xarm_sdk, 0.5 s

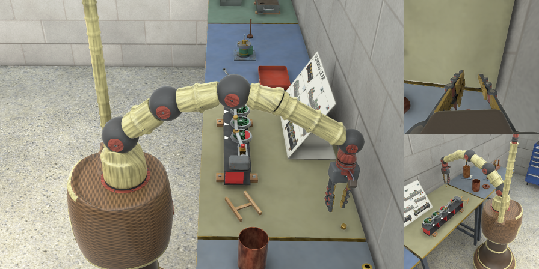R 775 -217 99, -2 1 -100, 100 -1 -2, 37. Base. Camera 135 -1421 1345, 11 80 -59, 99 -14 -1
arm.set_servo_cartesian([774.8, -216.9, 98.7, -179.0, -0.7, 89.5])
arm.set_gripper_position(239)
base.move(0.0, 0.0, 0.0)

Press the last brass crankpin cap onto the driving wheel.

arm.set_servo_cartesian([807.8, -257.1, 59.0, -179.6, -0.3, 90.6])
base.move(0.0, -0.1, 0.0)
